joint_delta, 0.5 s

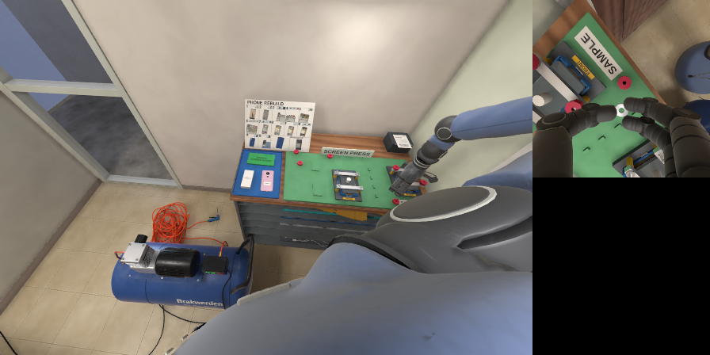R joints 30 106 -79 103 -41 3 -12, 298 -852 95, 0 0 -100, -22 98 0, 8, tips 0 -18 159, 15 12 160, -15 12 160. Torso joints 930. Base. Head -28 52. Camera 118 -48 879, 54 -28 -79, -47 -88 -1

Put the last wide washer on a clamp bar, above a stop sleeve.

R508441584555408431490492t500504498i500497498m500497498 B500500500 E500500
